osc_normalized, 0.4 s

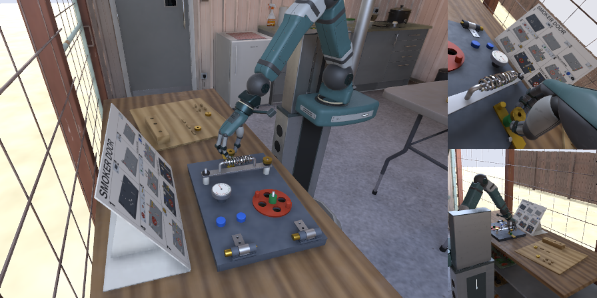R 211 -509 81, 0 0 -100, 26 -97 0, 22, tips 15 29 124, 24 67 125, 6 65 125. Base. Camera 943 -788 581, -80 28 -53, 32 95 1

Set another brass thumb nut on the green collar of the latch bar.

[0.001, 0.004, -0.049, 0.000, 0.000, 0.000, 0.85, 0.000, 0.000, 0.000, 0.000, 0.000, 0.000, 0.000, 0.000, 0.000, 0.000, 0.000, 0.000]
